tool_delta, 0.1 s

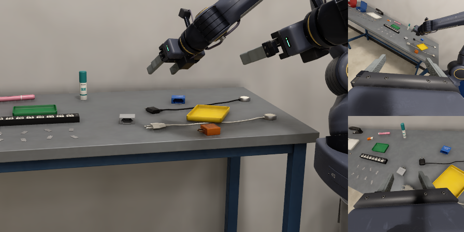R -26 287 1535, -54 62 57, 78 12 61, 69. L 180 148 1030, -47 37 80, 79 -24 57, 110. Camera 1304, 0 26 96, 100 -2 0

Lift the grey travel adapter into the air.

R492485532485495511500 L500500500500500500500
